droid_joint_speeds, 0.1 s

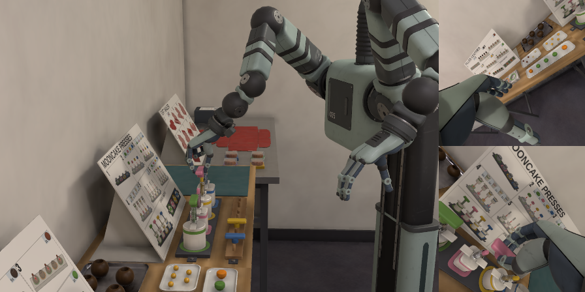R joints 134 -10 41 102 52 -4 36, 519 -40 178, 0 0 -100, 92 -39 0, 15, tips 13 25 105, 21 52 106, 6 53 106, -8 36 47. L joints 157 10 -82 126 -62 -16 -48, 307 471 273, 0 0 -100, -100 0 0, 81, tips 13 10 103, 18 -89 104, 3 -89 105, -11 -90 102. Torso joints 806. Base. Camera 805 1329 625, -23 -94 -26, -97 25 -2

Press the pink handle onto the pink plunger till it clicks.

[-0.18, -0.06, -0.10, -0.12, -0.14, 0.11, -0.21, 1.00, 0.000, 0.000, 0.000, 0.000, 0.000, 0.000, 0.000, 0.000, 0.000, 0.000, 0.000, 0.000, 0.00, 0.00, 0.00, 0.00, 0.00, 0.00, 0.00, 0.00, 0.000, 0.000, 0.000, 0.000, 0.000, 0.000, 0.000, 0.000, 0.000, 0.000, 0.000, 0.000, 0.000, 0.000, 0.000, 0.00]
